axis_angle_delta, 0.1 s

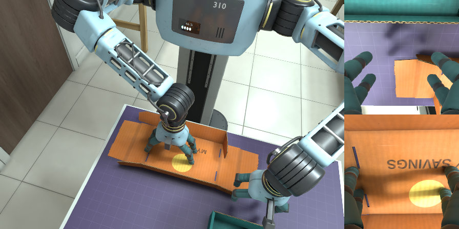R 436 1 13, 0 0 -100, 0 100 0, 112, tips 19 -67 131, 19 67 131, -19 67 131, -19 -67 131. L 524 242 62, -12 -1 -99, 0 -100 1, 80, tips 19 48 131, 19 -48 131, -19 -48 131, -19 48 131. Base. Camera 787 74 677, -58 -13 -81, -28 96 5

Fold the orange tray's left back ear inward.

right position: 0.0 0.0 -1.0; rotation: -0.11 0.99 -0.07 0.3; gripper: 10.2; thumb: 0.0 0.5 0.2; index: 0.0 -0.5 0.2; middle: 0.0 -0.3 0.2; ring: 0.0 0.5 0.2
left position: -0.5 0.2 -3.1; rotation: -0.16 0.87 0.47 1.1; gripper: 8.1; thumb: 0.0 0.0 0.0; index: 0.0 0.0 0.0; middle: 0.0 0.0 0.0; ring: 0.0 0.0 0.0
base: 0.0 0.0 0.0
